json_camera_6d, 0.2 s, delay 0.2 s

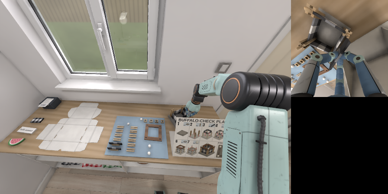R 339 141 761, 0 72 69, 37 64 -67, 0, tips 0 -11 145, 4 5 144, -5 5 144. Base. Camera 790, 0 -73 -69
{"arm": {"position": [0.339, 0.141, 0.761], "rotation": [0.930, -0.253, 0.267, 0.368, 0.642, -0.673], "gripper": 0.000, "thumb": [0.000, -0.011, 0.145], "index": [0.004, 0.005, 0.144], "middle": [-0.005, 0.005, 0.144]}, "base": [0.000, 0.000, 0.000]}

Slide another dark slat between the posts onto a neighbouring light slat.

{"arm": {"position": [0.338, 0.158, 0.778], "rotation": [0.930, -0.255, 0.266, 0.368, 0.628, -0.686], "gripper": 0.048, "thumb": [0.000, 0.024, 0.117], "index": [-0.032, -0.019, 0.100], "middle": [0.031, -0.018, 0.102]}, "base": [0.000, 0.000, 0.000]}
